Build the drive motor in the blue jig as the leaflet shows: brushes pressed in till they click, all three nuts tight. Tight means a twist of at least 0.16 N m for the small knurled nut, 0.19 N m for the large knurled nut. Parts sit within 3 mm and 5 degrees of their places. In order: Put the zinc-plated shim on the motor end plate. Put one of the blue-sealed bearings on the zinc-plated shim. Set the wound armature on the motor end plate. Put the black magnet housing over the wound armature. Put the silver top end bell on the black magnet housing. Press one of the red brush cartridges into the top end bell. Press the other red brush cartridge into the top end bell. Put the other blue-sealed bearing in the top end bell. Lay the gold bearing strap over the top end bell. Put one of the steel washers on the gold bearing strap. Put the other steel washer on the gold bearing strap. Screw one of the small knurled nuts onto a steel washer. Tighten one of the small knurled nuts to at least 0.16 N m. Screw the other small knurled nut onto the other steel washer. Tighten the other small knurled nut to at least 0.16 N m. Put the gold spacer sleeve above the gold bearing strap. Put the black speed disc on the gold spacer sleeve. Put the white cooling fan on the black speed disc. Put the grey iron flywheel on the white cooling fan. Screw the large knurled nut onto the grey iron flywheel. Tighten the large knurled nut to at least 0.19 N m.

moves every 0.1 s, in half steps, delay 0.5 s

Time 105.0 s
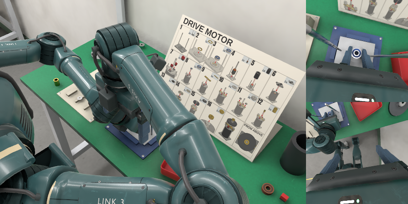C548 R486634357500600501569500428110e519593291 L493694407540581543572502430028e422644440

L500500500507500491500
L500502500505500493500e508484497
L500506502504500498500
L500504502e506486499
L498504502e502490502
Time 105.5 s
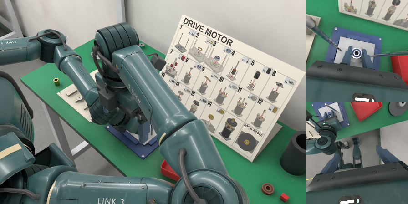C548 R486634357500600501569500428110e519593291 L492694407543577546572501431028e423641441

L498504500
L496504500
L496504498
L498504498
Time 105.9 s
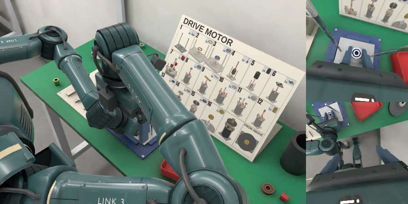C548 R486634357500600501570500428110e519593291 L493694407546574549572501431028e424638440

L500504498
L502504498
hold
L502504500
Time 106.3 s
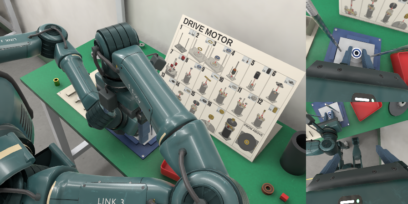C548 R486634357500600501569500428110e519593291 L492694407547574549572501431028e424637440

hold
L500506500
hold
hold
L502502500
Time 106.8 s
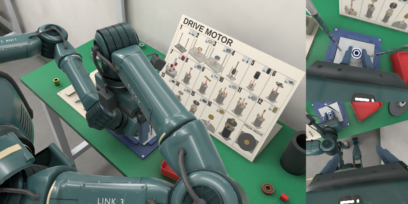C548 R486634357500600501569500428110e519593291 L492694407546574549572501431028e425637440

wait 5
L502504500
hold
hold
L500500500
hold
hold
hold
L500500500500500500510
hold
hold
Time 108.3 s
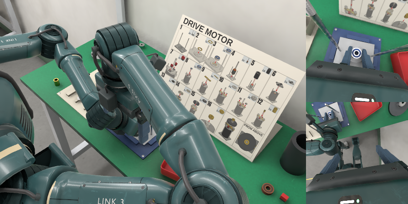C548 R486634357500600501569500428110e519593291 L493694407546574549572501431028e425637440

hold
L500498498
L498492496
L489482487e506484499
L473466475500498500500e516460494
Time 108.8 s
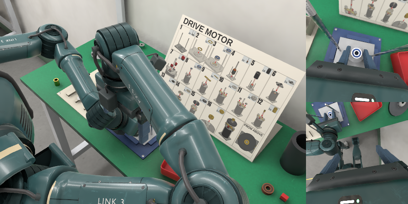C548 R486634357500600501569500428110e519593291 L493694407546574549572501431038e425637440

L459458472500494500500e518438496
L446454485502492500500e508440503
L437458508502490500497e494440517
Re500500500 L435460529502488500500e483434526
L439462548502488500500e466444540
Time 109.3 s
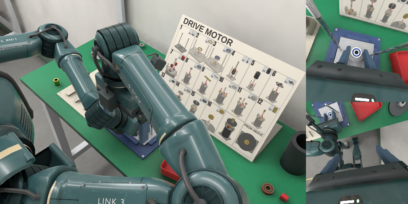C548 R486634357500600501569500428110e519593291 L491692405546574549572501431038e426634440

L445462570502486498500e447456554
L453462587500486498500
L462458598502484498500
L472456597502484498500
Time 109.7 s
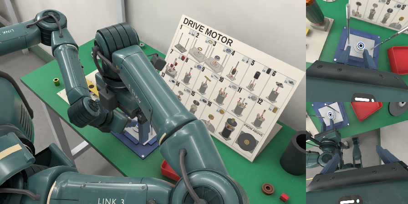C548 R486634357500600501570500428110e519593291 L480682403544573552576501435035e426620442

L482454598502486498500
L491462585502488500500
L502480560502492500500
L507496531
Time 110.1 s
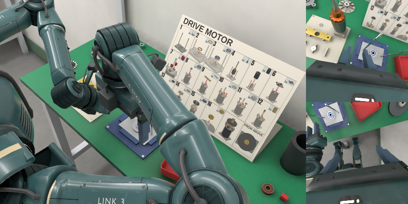C548 R486634357500600501569500428110e519593291 L469674419540572556581500442035e412612454

L505502512
hold
L500500500
hold
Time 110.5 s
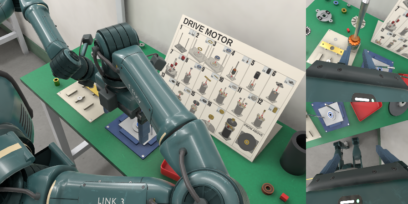C548 R486634357500600501569500428110e519593291 L465666438535571561587500450035e399608461

hold
hold
hold
L505502510
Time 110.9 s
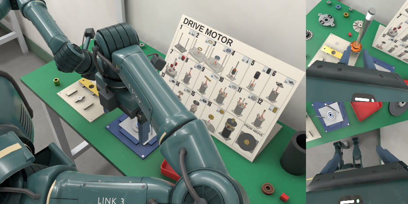C548 R486634357500600501569500428110e519593291 L466666440535571562587500451035e399608461

L510504521
L513508529e490498503
L515510529
L512508523
L507504513
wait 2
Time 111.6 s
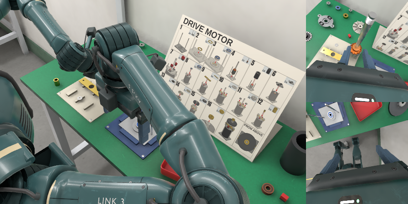C548 R486634357500600501569500428110e519593291 L468667444535571562587500450035e397608462

L500502500500500500464
hold
L500500500
hold
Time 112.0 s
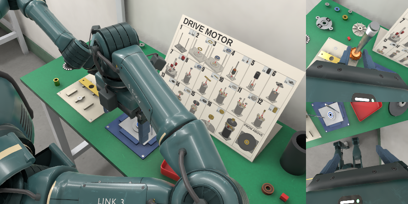C548 R486634357500600501570500428110e519593291 L470668447535571562587500451035e396609462

hold
hold
hold
hold
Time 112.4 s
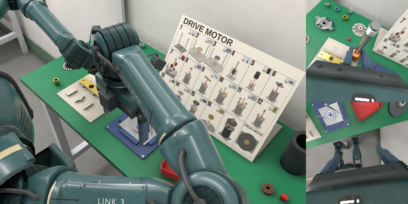C548 R486634357500600501570500428110e519593291 L470668447535571562587500451014e396609462

L500492500
L502484498
L502470498
L508456497502502498500
L525450491502510498500
L549448485500516496500
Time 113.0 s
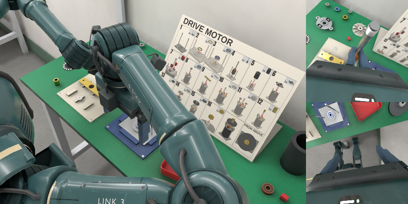C548 R486634357500600501569500428110e519593291 L470668447535571562587501451011e397609462

L564446481502520496500
L572440479502524498500e528474481
L578444472502528500500e530472479
L579450464502532498500e530478479
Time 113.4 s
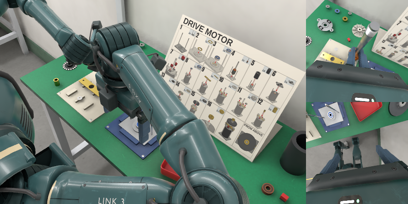C548 R486634357500600501569500428110e519593291 L472662447536571560586501448011e396606462

L568464453502534498500e528488481
L550474443502534498500e523494486
L529490431502536500500e517500490
L510504423500536500500e511500493
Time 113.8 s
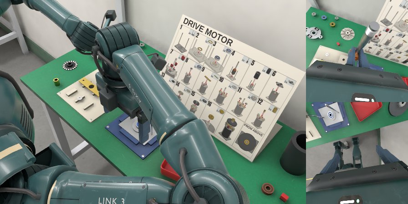C548 R486634357500600501570500428110e519593291 L487652443545572553576500435011e402601458

L489520413500534500500e508506497
L475530408500532500500e510514497
L468536407500532500500e510514497
L469536415500530500500e510512497
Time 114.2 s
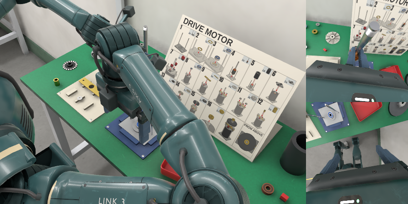C548 R486634357500600501570500428110e519593291 L498648432557571540557500418011e407600455

L478528446500518500500e510514497
L490518479e506512499
L496508500502500498500e502508500
L498500500
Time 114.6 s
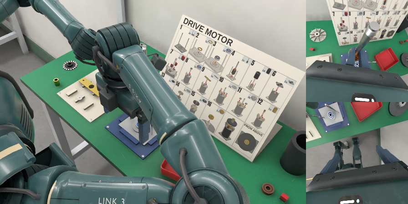C548 R486634357500600501569500428110e519593291 L495654413565572525536500407011e409603454

hold
hold
hold
hold
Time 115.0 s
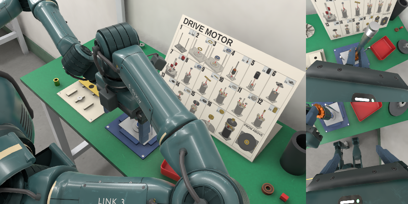C548 R486634357500600501570500428110e519593291 L493660406567572520528500404011e411606454

hold
hold
hold
L498492500
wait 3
L498494498
L498498498
L498502500
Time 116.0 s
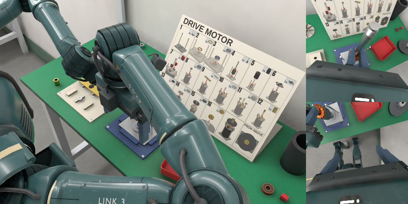C548 R486634357500600501569500428110e519593291 L493660406567572520528501404011e411606454

L498504500500502496500
L498504500
L498504500
L498504500502500500500
L500504500
L498504500e502500498
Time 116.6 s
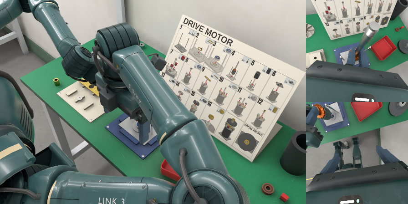C548 R486634357500600501569500428110e519593291 L493661406567572520528500404011e411607454

L498504500e502502498
L498502498e500500500
L498504498e500500500
L498504498
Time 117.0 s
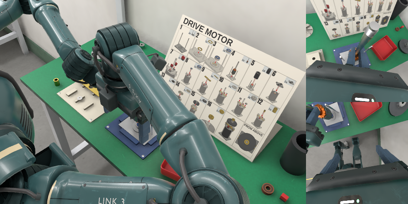C548 R486634357500600501569500428110e519593291 L493663406568571520527501404011e411608454

L498504498
L498504498
L498504500
L498504500
